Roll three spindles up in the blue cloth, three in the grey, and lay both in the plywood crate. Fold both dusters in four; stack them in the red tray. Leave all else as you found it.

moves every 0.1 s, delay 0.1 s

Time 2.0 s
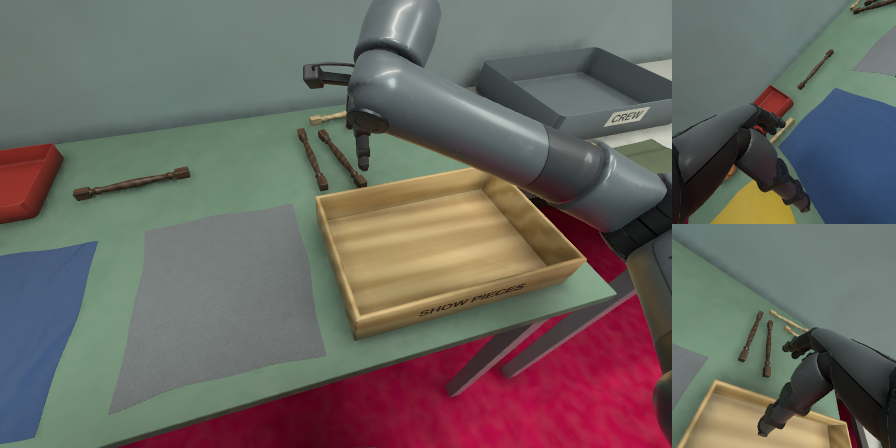C551 R515575362500600500499500600096t517487622i529606624m506607625r482607621e591563301 L338577294500600500501500400096t517513622i529394624m506393625r482393621e380576209 E499551

E565565
hold
hold
hold
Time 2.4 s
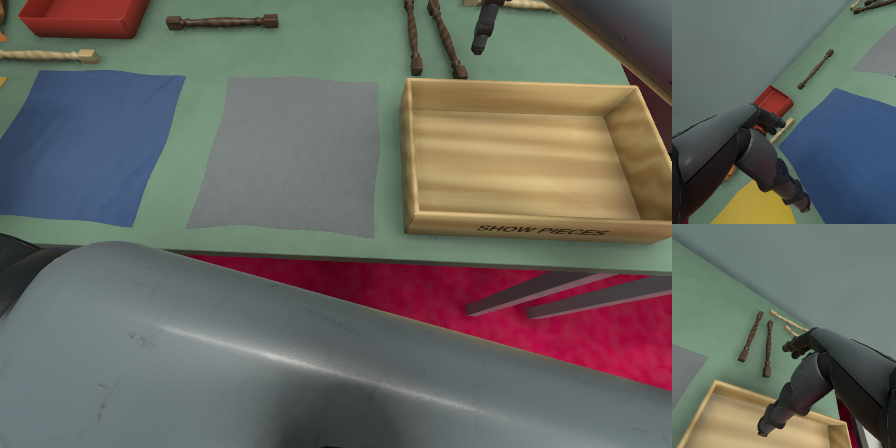C568 R553569357500600500528500596096t517487622i529606624m506607625r482607621e608557276 L363571344500600500472500404096t517513622i529394624m506393625r482393621e379571250 E516568

hold
hold
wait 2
E507497
E527486
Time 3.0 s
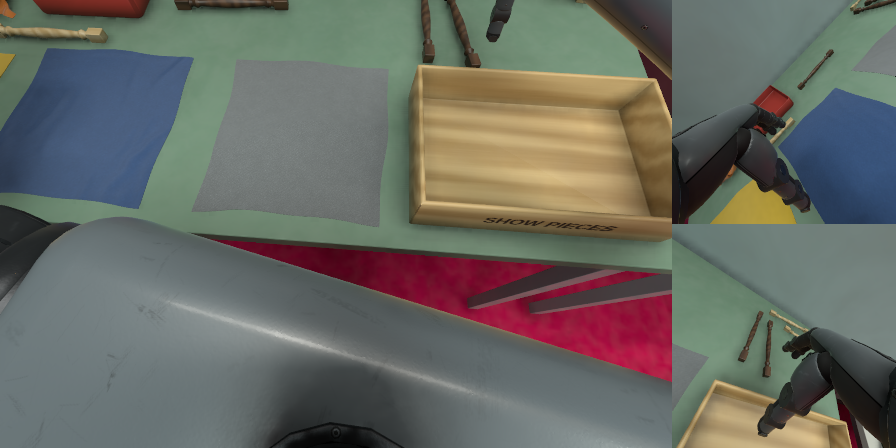C569 R556569357500600500530500595096t517487622i529606624m506607625r482607621e609557274 L366571347500600500470500405096t517513622i529394624m506393625r482393621e380570253 E517569

E558471
E591455
E619441
E638431
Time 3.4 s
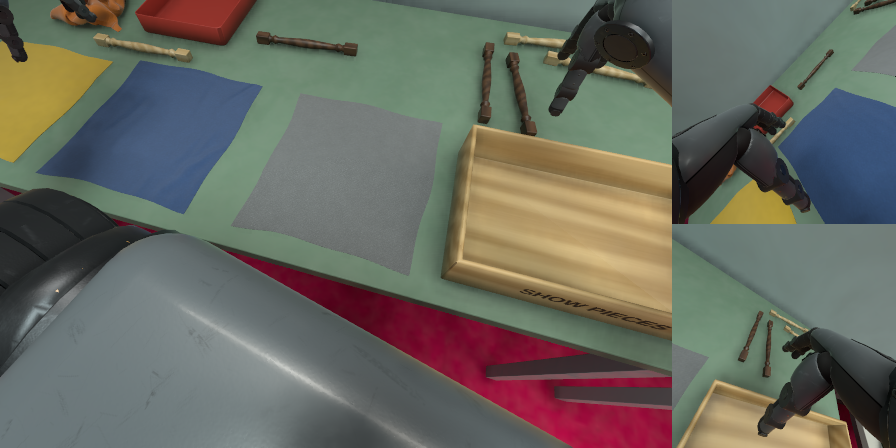C562 R586571335500600500554500584096t517487622i529606624m506607625r482607621e616559242 L400573376500600500446500416096t517513622i529394624m506393625r482393621e389572281 E533561

E646426
E643428
E628436
E603449
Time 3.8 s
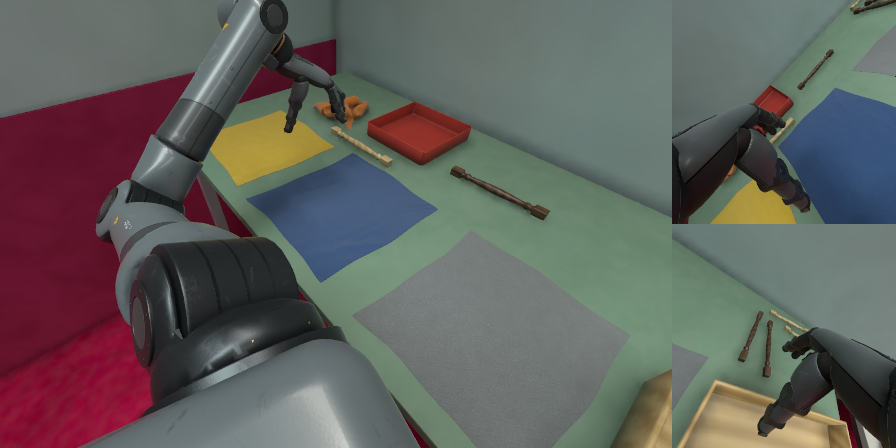C544 R630577262500600500593500537096t517487622i529606624m506607625r482607621e600565168 L502580403500600500407500463096t517513622i529394624m506393625r482393621e438579333 E568543

E569466
hold
hold
hold
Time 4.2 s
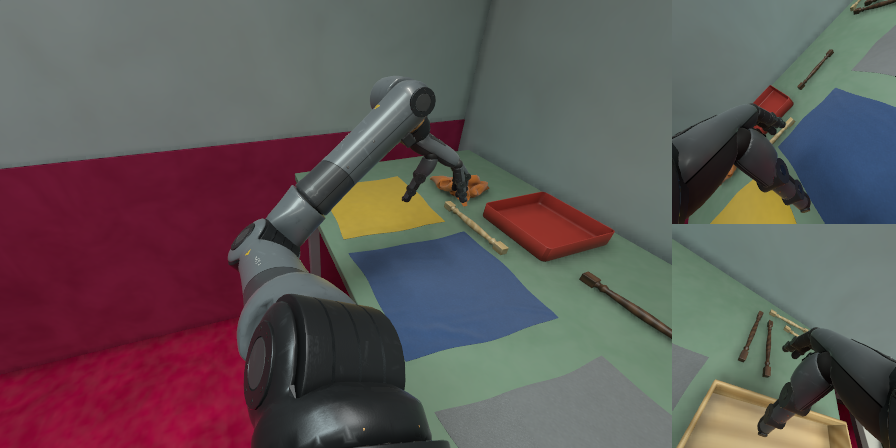C535 R634581220500600500600500508096t517487622i529606624m506607625r482607621e578569140 L554583393500600500400500492096t517513622i529394624m506393625r482393621e472582345 E585535

hold
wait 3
R500500499 L501500499
R500500498 B500500502
R499500498 L502500499 B500500504
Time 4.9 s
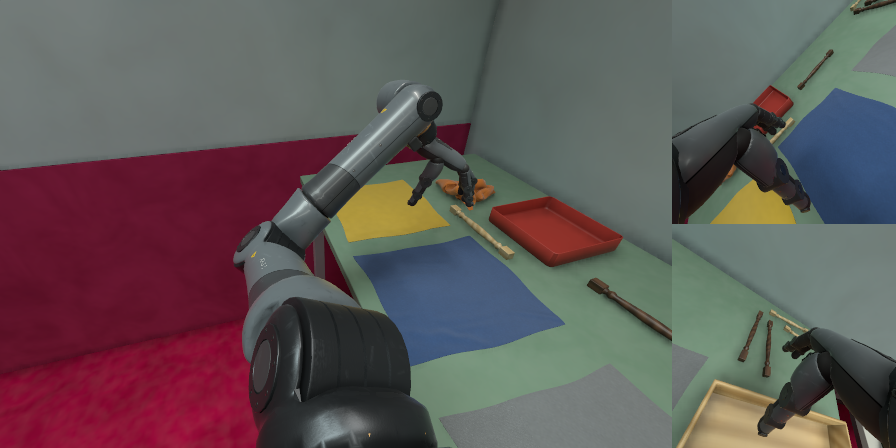C535 R634581219500600500600500507096t517487622i529606624m506607625r482607621e577569139 L555583392500600500400500493096t517513622i529394624m506393625r482393621e473582345 E586534

R499500498500501500500 L502500499500501500500 B501500506
R499500497 L503500499 B501500508
R499500495500501500500 L505500498500501500500 B501500510
R499500492500501500500 L507500496500501500500 B501500512
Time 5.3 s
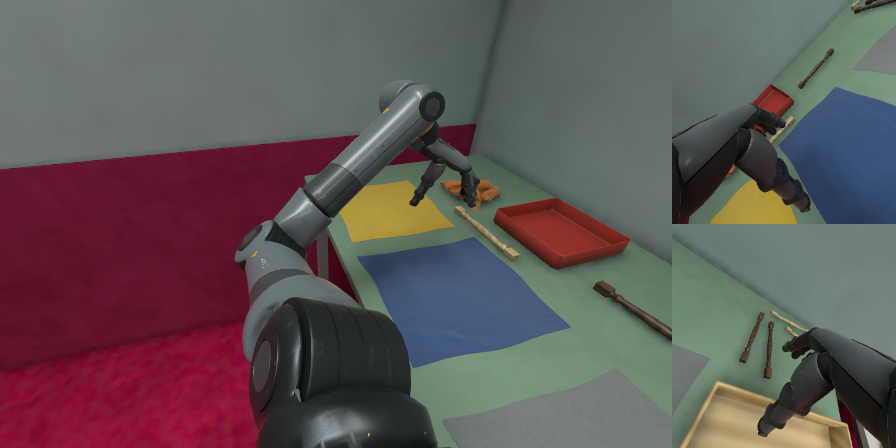C535 R633581218500600500600500506096t517487622i529606624m506607625r482607621e576569138 L557583392500600500400500494096t517513622i529394624m506393625r482393621e474582345 E586534

R498500490500502500500 L508499495500502500500 B501500513
R498500489500502500500 L511499494500502500500 B501500514
R498500487500503500500 L513500493500502500500 B501500516
R497500486500503500500 L515500492500503500500 B502500517
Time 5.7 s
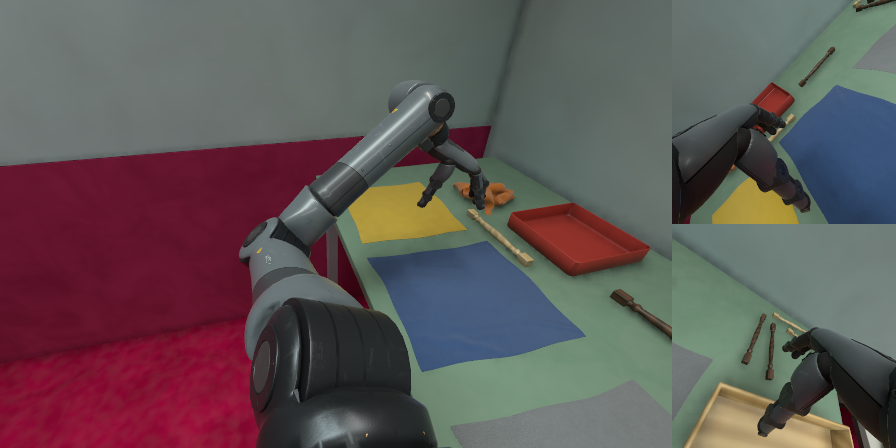C535 R633581213501600500600499503096t517487622i529606624m506607625r482607621e574569135 L561583389500600500400500497096t517513622i529394624m506393625r482393621e476581346 E586534

R496500485500503500500 L515500492500503499500 B502500518
R496500483500503500500 L517500491500503500500 B502500519
R496500481500503501500 L518500490500504500500 B502500521
R496499481500504500500 L519500489500504499500 B502500522
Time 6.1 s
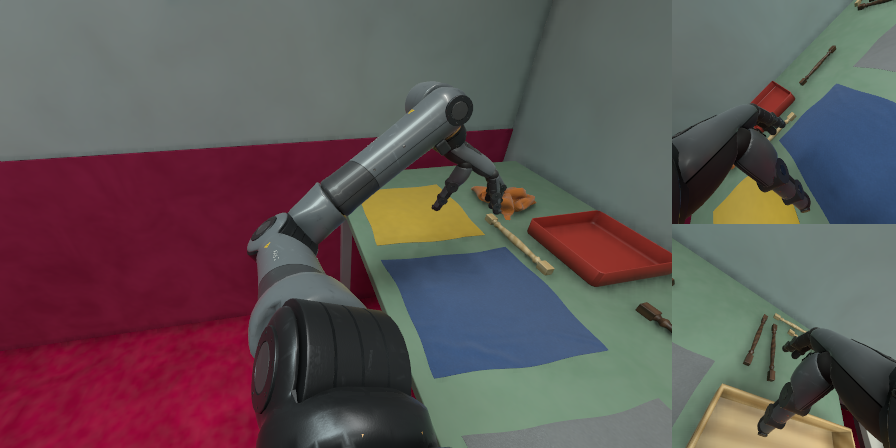C535 R631581206501600500600499498096t517487622i529606623m506607625r482607621e571570130 L568583386500600500400500502096t517513622i529394623m506393625r482393621e479580348 E586534

R495500480500504500500 L519500488500504500500 B502500523
R494500479499504500500 L520499487500504500500 B502500523
R494500477499505501500 L522500486500504499500 B502500523
R493500477500505501500 L523500485500505499500 B502500523
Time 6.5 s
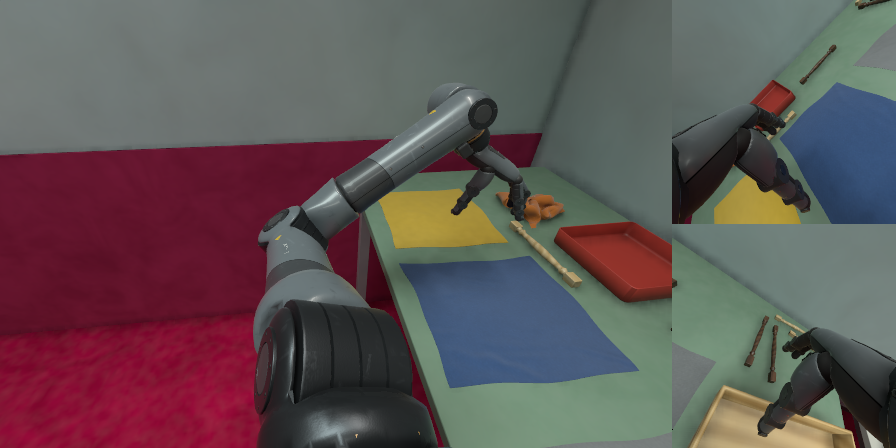C535 R629581197501600500600499492096t517487622i529606623m506607625r482607621e566570124 L577583380500600501400500508096t517513622i529394623m506393625r482393621e483578350 E586534

R492499477500505500500 L522500484500505500500 B502500524
R492500477500505500500e484495484 L522500484500505500500 B502500524
R492500478500504500500 L521500484500504500500 B502500524
R492500478500504500500 L522500483500504499500 B502500524
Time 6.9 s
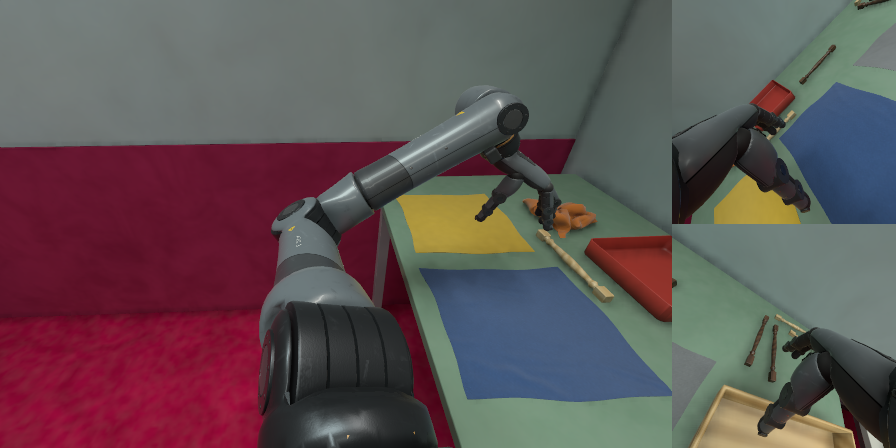C535 R625581187501600500599499485096t517487622i529606623m506607625r482607621e559569117 L587583374500600501401500515096t517513622i529394623m506393625r482393621e489575352 E586534

R491500477500505500500 L522500482499505499500 B503500524
R490500477500505501500 L521500482499505500500 B503500523
R490500478500505501500 L521500482500505500500 B502500522
R490500478500505500500 L520500482500505499500 B501500521
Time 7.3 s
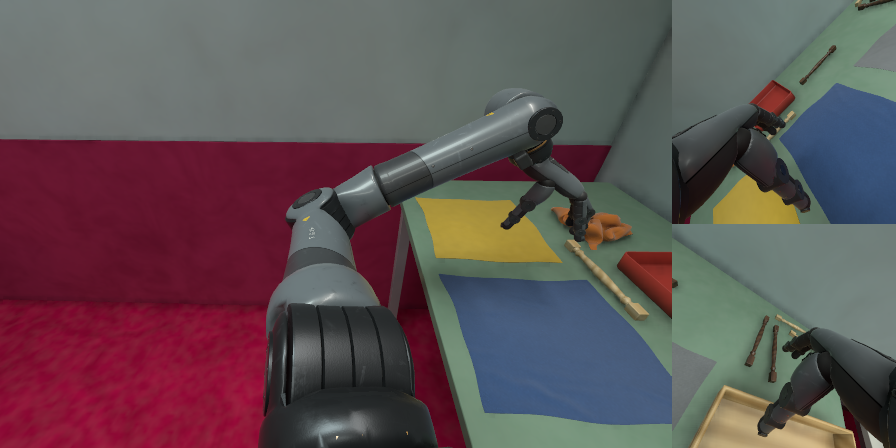C535 R621581177500600500597500478096t517487622i529606623m506607625r482607621e551567111 L596583366500600500403500522096t517513622i529394623m506393625r482393621e494571353 E586534

R490499479499504500500 L518499483500504499500 B502500520
R490499481499504500500 L517499483500504500500 B502500519
R491501482500504500500 L518500483500504500500 B502500518
R491501482500504501500 L516501484500504499500 B501500517
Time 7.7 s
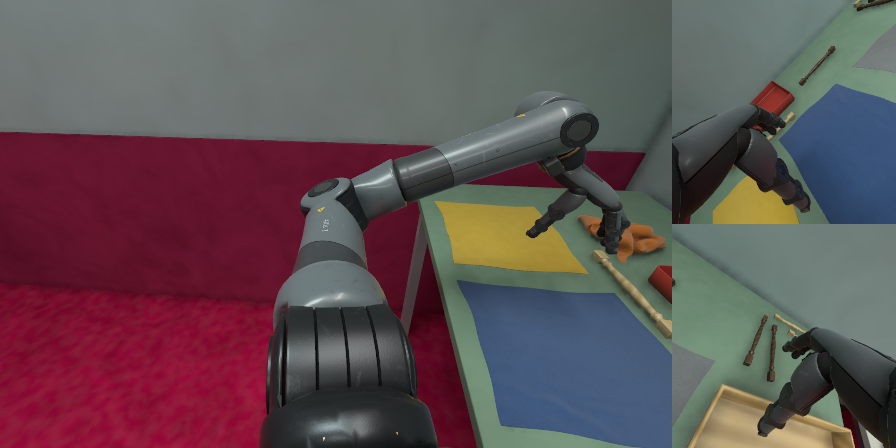C535 R617581169501600500596499471096t517487622i529606623m506607625r482607621e542565106 L605583358500600500404499529096t517513622i529394623m506393625r482393621e500567354 E586534

R491499483500504501500 L514500485500503499500 B501500516
R491499485500503500500 L512499486500503500500 B501500514
R492500487500503500500 L512499487500503500500 B502500512
R493501488500503500500 L512500488499503499500e509495500 B501500510
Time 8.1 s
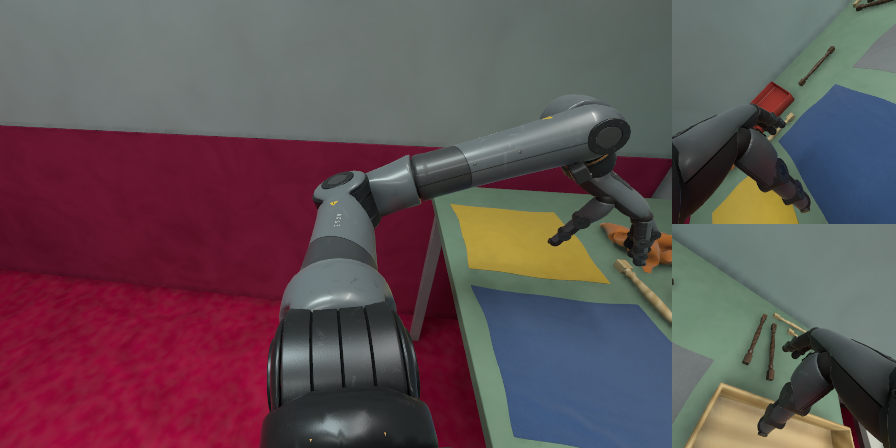C535 R613581162501600500594500467096t517487622i529606623m506607625r482607621e535564103 L611583352500600501406499534096t517513622i529394623m506393625r482393621e505564354 E586534

R494500489499503500500 L511501489499503499500e508495500 B501500509
R494499490499502500500 L508500491500502500500 B501500507
R495500492500502500500 L506499492 B501500506
R496500493 L506500493500501500500
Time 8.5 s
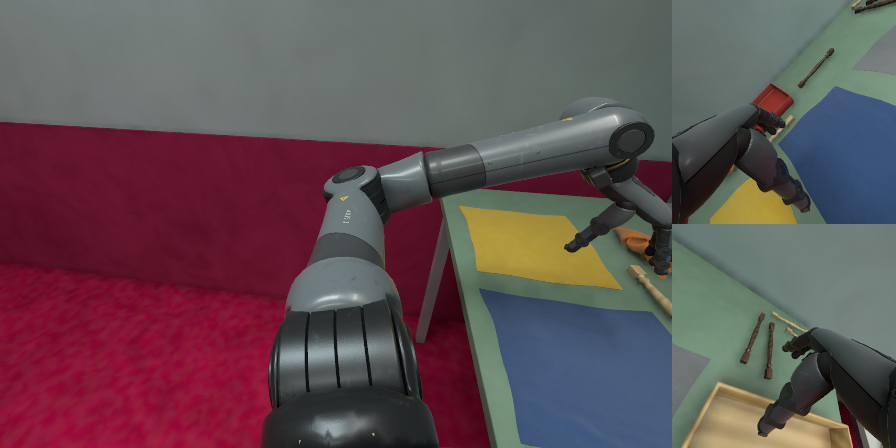C535 R611580157501600500593499463096t517487622i529606623m506607625r482607621e531565102 L615583347500600500407500537096t517513622i529394623m506393625r482393621e508562354 E586534

R497500495500501500500 L505500494 B500500502
R497500496e495497499 L504500496500501499500
R498500497500501500500e496495499 L503500497
R499500498 L501500498500501500500
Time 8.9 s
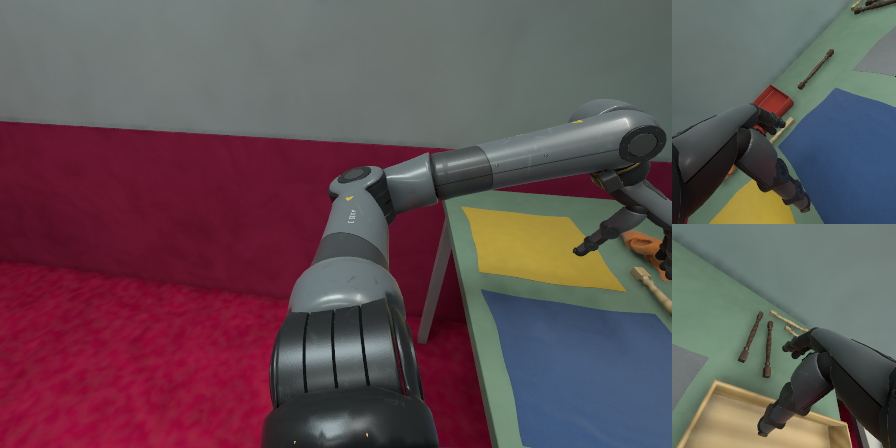C535 R609581155501600500592499462096t517487622i529606623m506607625r482607621e528566101 L617583345501600500408500538096t517513622i529394623m506393625r482393621e510562354 E586534

hold
R499500499 L501500499
hold
hold
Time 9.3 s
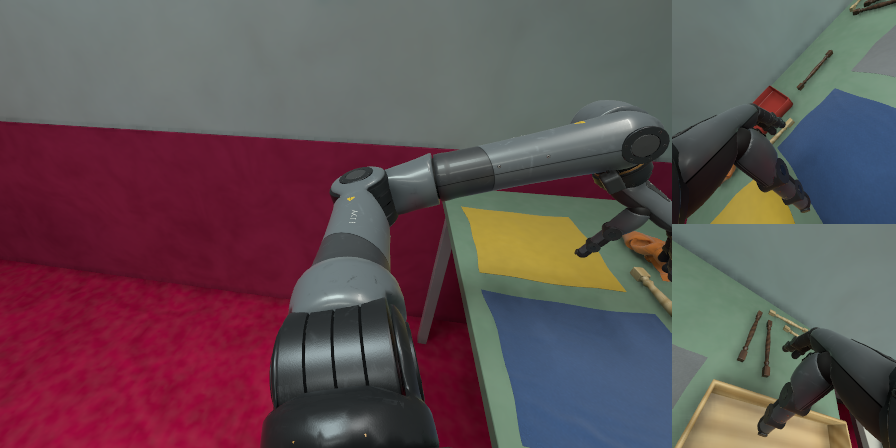C535 R609581154501600500592499461096t517487622i529606623m506607625r482607621e527566101 L618583344500600500408500539096t517513622i529394623m506393625r482393621e511562354 E586534

hold
E496500
E480502
E453506
E422511
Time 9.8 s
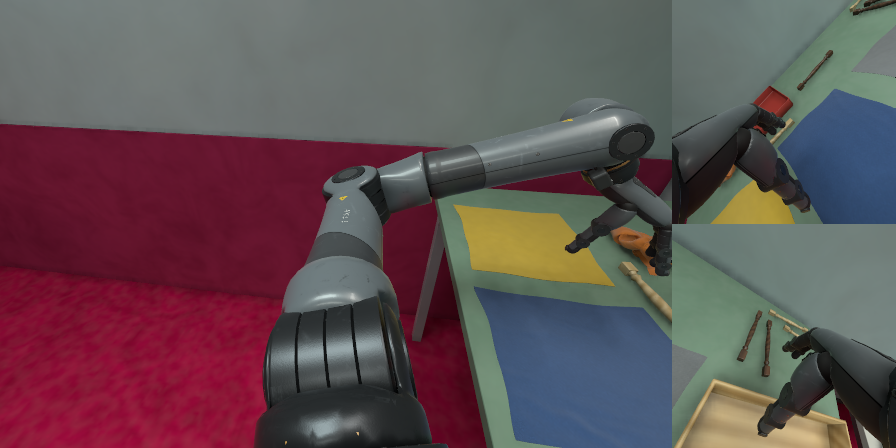C535 R612581159501600500594499465096t517487622i529606623m506607625r482607621e533566102 L612583350500600500406500535096t517513622i529394623m506393625r482393621e505562355 E583535

E392515
E368518
E352520
E344521
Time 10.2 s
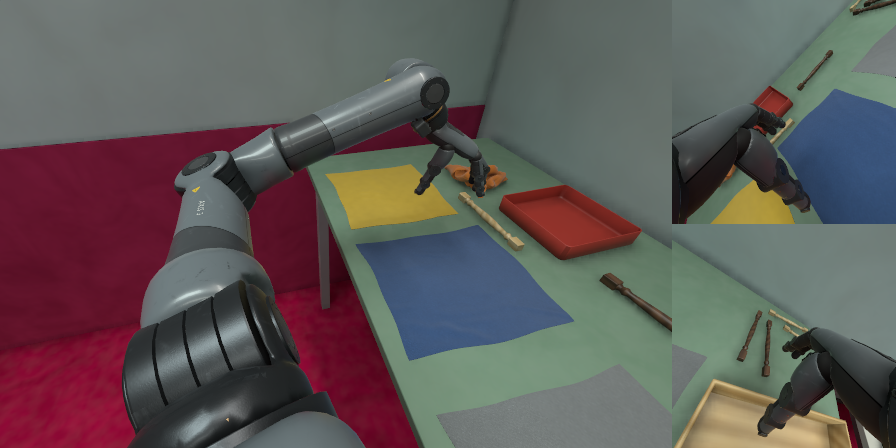C539 R630579218501600500599499512096t517487622i529606623m506607625r482607621e586564131 L544582388500600500401500489096t517513622i529394623m506393625r482393621e446560343 E556538

E347521
E358520
E378517
E406513
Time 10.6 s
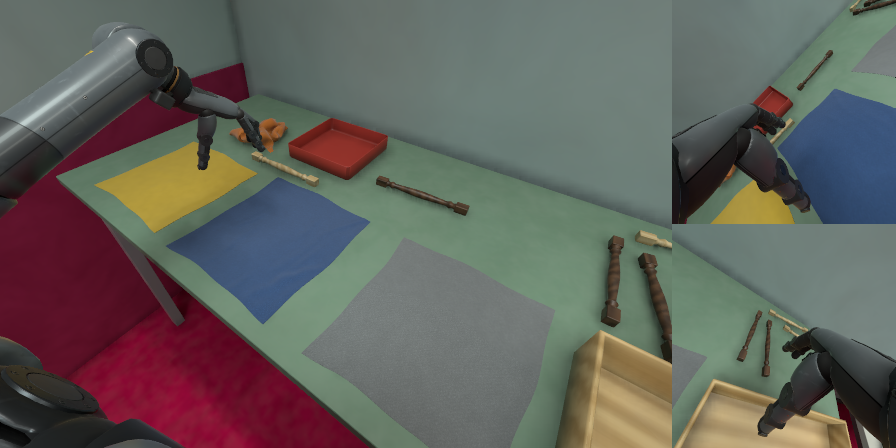C544 R609577300500600501572499570096t517487622i529606623m506607625r482607621e626562204 L437580382500600500428500430096t517513622i529394623m506393625r482393621e386558287 E519544

E439508
hold
hold
hold
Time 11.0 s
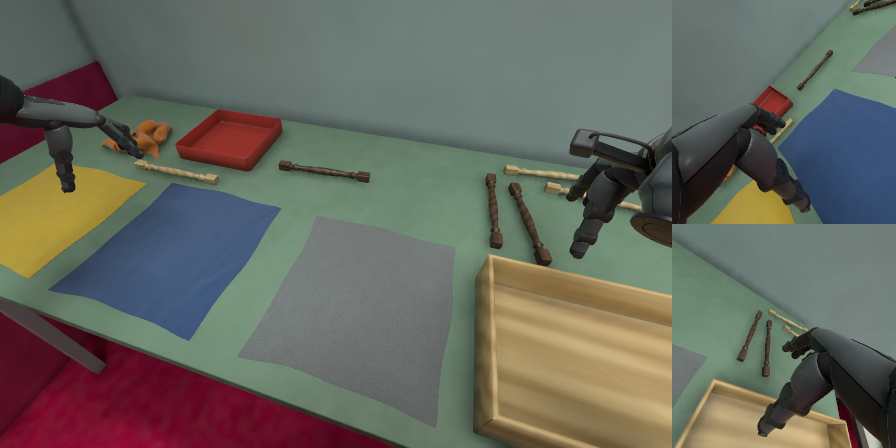C546 R585576327500600501551499586096t517487622i529606623m506607625r482607621e628561239 L398579360500600500449500414096t517513622i529394623m506393625r482393621e375558255 E503546

hold
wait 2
Lr500501500
R500500501500498500500t500506502i499494501m500494500r501494500 L500500502t500495502i499506501m500506500r501506500
R500501503500496500500t500511502i499489501m500488500r501488500 L500501504t500489502i499511501m500512500r501512500
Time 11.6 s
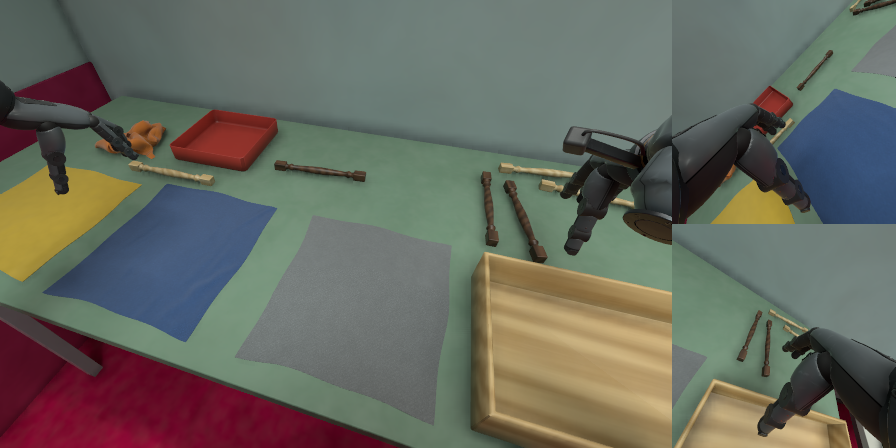C546 R585576328500600501549499587096t517487622i529606624m506607625r482607621e628561240 L397579359500600500450500413096t517512622i529394624m506393625r482394621e374558255 E503546

R501502507500493500500t500512501i499489501m500488500r501488500 L500502508500499500500i499511501m500512500r501512500
R501503510500489500500t500512500i499488500m500488500r501489500 L500503511501498500500t500489500i499512500m500512500r501512500
R501504512500487500500t500510500i499488500m500488500r501488500 L499504514501498499500t500490500i499512500m500512500r501512500
R501504514500485500500t500511500i499489500m500488500r501488500 L499505516501498499500t500490500i499511500m500512500r501512500
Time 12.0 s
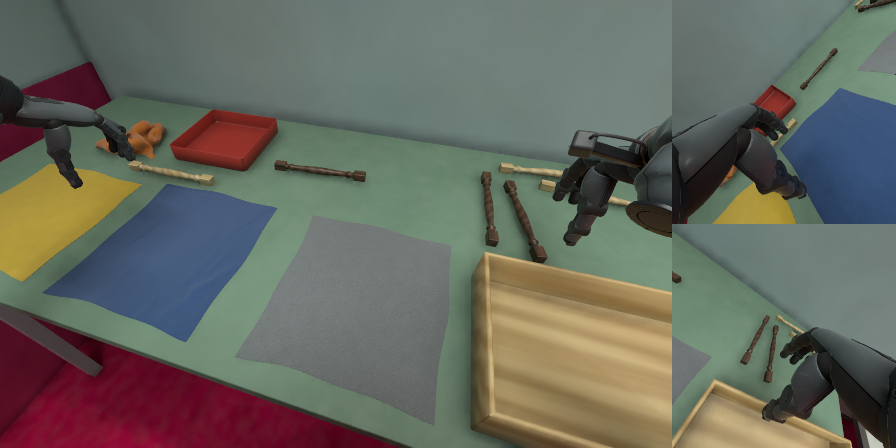C546 R585577331500600500538500593071t517503624i527590625m506591625r483591621e628563240 L397580363500600501452501413072t517499624i527410625m506409625r484410621e375558257 E503546

R501503515501484500500t500512500i499489500m500488500r501488500 L499504517501498500500t500489500i499511500m500512500r501512500
R501503515501484501500t500510500i500495500m500495500r500495500 L499505517501498500500t500490500i500505500m500505500r500505500
R501504514500485501500t500503500i500495500m500495500r500495500 L499504516501498500500t500492500i500505500m500505500r500504500
R501504514500485500500t500502500 L500505516501498500500t500494499i500506499m500503499r500502500
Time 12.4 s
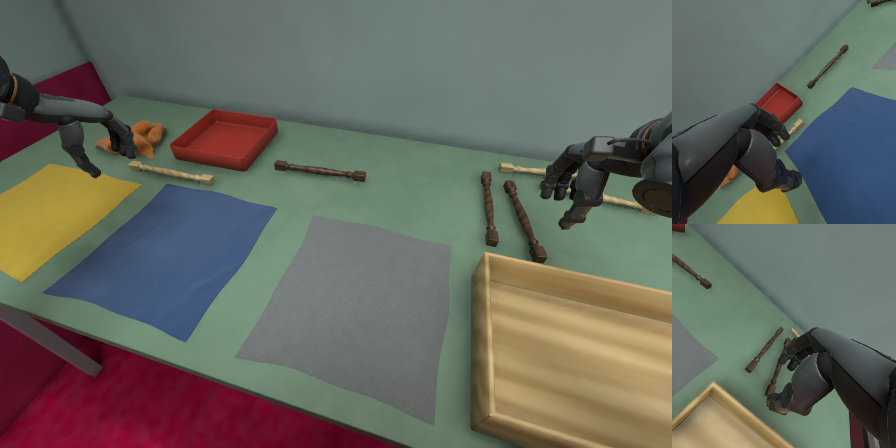C546 R585579337500600500515500599047t517515624i526578625m506579625r485579621e627565241 L397582371501600502454502411048t517486624i526422625m506421625r485421621e377560263 E503546

R501504514501484500500m500499500 L499505517501498500500t500501500i500502500m500502500
R501504514501484500500t500511498i500494499m500497499 L499505517501498499500t500498500i500502500m500501500
R501504514500484500500t500501500i500499500m500499500 L499504516501497499500t500499500i500499500
R501504514500484500500t500499500i500501500 L499504516501497500500t500499500i500499500
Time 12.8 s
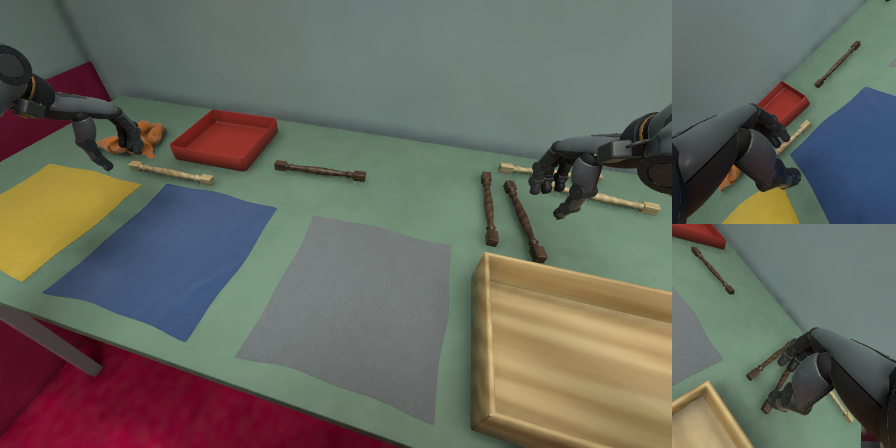C546 R586581344500600501490499600037t517521623i526573624m506576624r485576621e626567243 L396584378501600503457503410042t517483624i526425625m506424624r485423621e380563270 E503546

R501504514500485500500 L499504517501498500500
R501504515500485500500 L499504517501498500500
R501503515501484501500 L500505516501498500500
R501503514501484501500 L499505516501498500500
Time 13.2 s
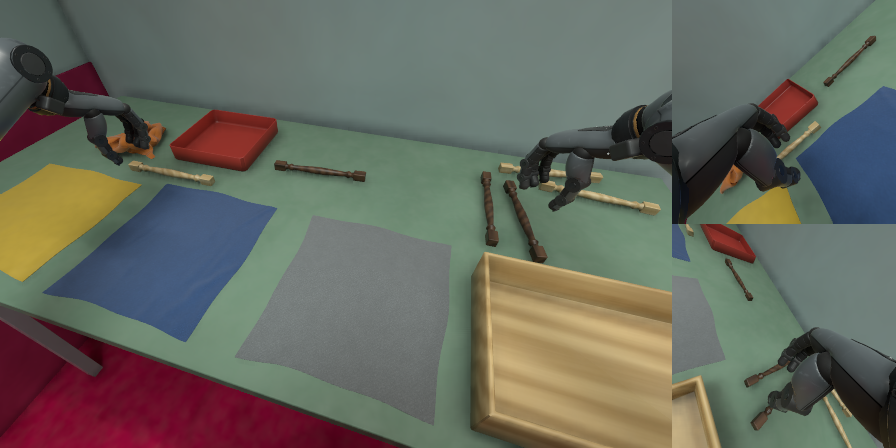C546 R586583350500600500467500594042t517518624i526576625m506576625r485576621e625568249 L396586385502600504460504408042t517483624i526424625m506424624r485423621e384564276 E503546

R501504514500484500500 L500505516501498500500
R501504514500485500500 L499504517501498500500
R501504514500485500500 L499504517501498500500
R501504514500484500500 L500504516501498500500
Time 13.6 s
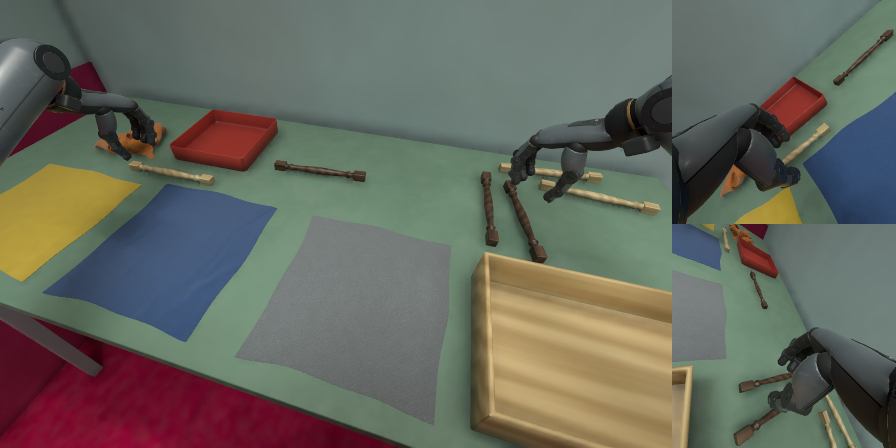C546 R587584356500600500445500584042t517518624i526576625m506576625r485576621e623569256 L395588393502600505463505407042t517483624i526424625m506424624r485423621e388565282 E503546

R501504515500484500500 L499505516501498499500
R501505515500485500500 L499505516501497499500
R501507515501485500500 L499507516501497500500
R501510516501484500500 L499509516501498500500
